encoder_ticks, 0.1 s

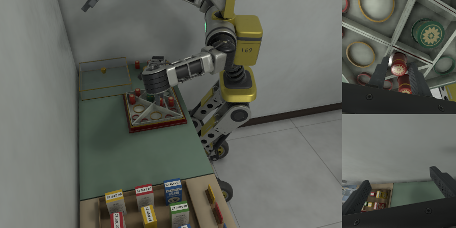R joints 113 4 -74 60 94 -56 41, 570 139 1271, 51 70 -50, 52 -71 -47, 110. L joints 93 41 -116 128 76 -70 -106, 311 135 815, 0 0 -100, -26 -97 0, 38. Torso joints 374. Base. Camera 175 1198 1720, 6 -73 -68, -100 -7 0
3328,2093,1204,2726,3119,1411,2512,110,3101,2509,725,3500,2913,1254,842,38,374,0,0,2048

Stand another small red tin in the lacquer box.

3328,2094,1204,2726,3119,1412,2512,110,3102,2506,726,3499,2914,1253,844,38,374,0,0,2048
